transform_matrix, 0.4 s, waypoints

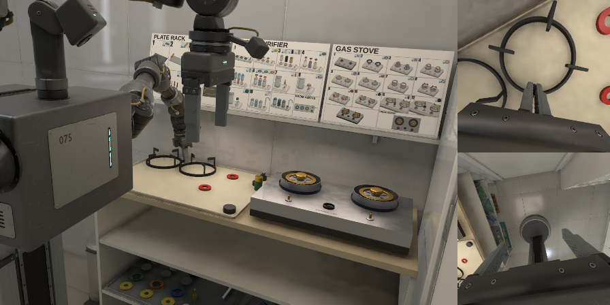R 450 -76 479, 0 0 -100, 0 -100 0, 110. L -36 852 61, 13 12 -98, 71 -71 0, 6. Base. Camera 688 -652 631, -31 90 -30, 94 34 5
right matrix: 1.000 0.000 0.000 0.450 0.000 -1.000 -0.001 -0.076 0.000 0.001 -1.000 0.479; gripper: 0.110
left matrix: 0.695 0.708 0.127 -0.036 0.697 -0.706 0.124 0.852 0.177 0.002 -0.984 0.061; gripper: 0.006
base: 0.000 0.000 0.000

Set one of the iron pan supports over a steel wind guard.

right matrix: 1.000 0.000 0.001 0.450 0.000 -1.000 0.000 -0.076 0.001 0.000 -1.000 0.479
left matrix: 0.709 0.694 0.125 0.068 0.684 -0.720 0.121 0.774 0.174 0.000 -0.985 0.126; gripper: 0.000
